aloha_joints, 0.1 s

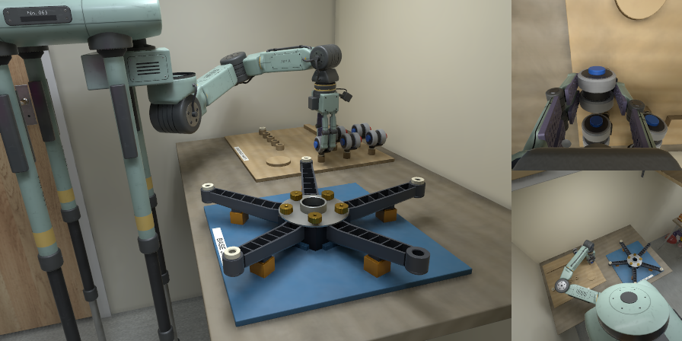R joints -53 103 79 114 -105 -96 118, 661 -32 91, 0 3 -100, 0 100 3, 49. Torso joints 595. Base. Camera 181 -1066 419, 23 91 -35, 96 -26 -6
[-0.933, 1.794, 1.385, 1.982, -1.834, -1.676, 2.064, 0.41, 0.595, 0.000, 0.000, 0.000]

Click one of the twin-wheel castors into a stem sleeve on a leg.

[-0.929, 1.808, 1.356, 1.968, -1.856, -1.699, 2.066, 0.33, 0.595, 0.000, 0.000, 0.000]
